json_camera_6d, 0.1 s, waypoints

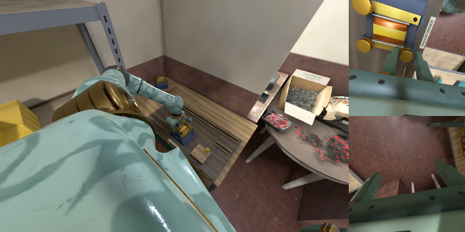R 395 357 298, 1 67 74, -51 -63 58, 110. L 7 76 770, 0 67 74, -68 55 -49, 33. Base. Head 60 48. Camera 1547, 0 -67 -74
{"right": {"position": [0.395, 0.357, 0.298], "rotation": [-0.862, 0.378, -0.339, -0.508, -0.635, 0.582], "gripper": 0.110}, "left": {"position": [0.007, 0.076, 0.770], "rotation": [0.731, 0.507, -0.457, -0.682, 0.546, -0.487], "gripper": 0.033}, "base": [0.000, 0.000, 0.000], "head": [1.039, 0.835]}

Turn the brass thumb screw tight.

{"right": {"position": [0.396, 0.357, 0.298], "rotation": [-0.862, 0.376, -0.340, -0.507, -0.639, 0.579], "gripper": 0.110}, "left": {"position": [0.006, 0.075, 0.770], "rotation": [0.062, 0.741, -0.669, -0.998, 0.050, -0.037], "gripper": 0.000}, "base": [0.000, 0.000, 0.000], "head": [1.038, 0.835]}
